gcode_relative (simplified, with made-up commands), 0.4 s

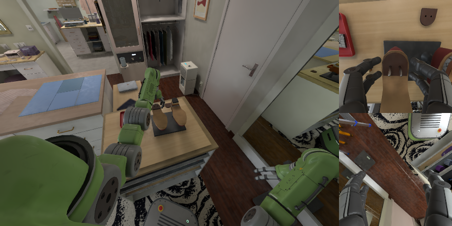R 423 -421 99, 0 0 -100, 0 100 0, 126, tips 18 -74 147, 18 74 147, -18 74 147, -18 -74 147. L 657 333 166, 0 0 -100, 55 -83 0, 64, tips 18 40 146, 18 -40 147, -18 -40 147, -18 40 146. Base. Head 20 47. Camera 109 27 756, 64 23 -73, 34 -94 0

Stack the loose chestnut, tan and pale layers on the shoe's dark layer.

T2 G91 G1 X-0.4 Y0.5 Z21.4 A0.0 B0.0 C0.0 S63.9
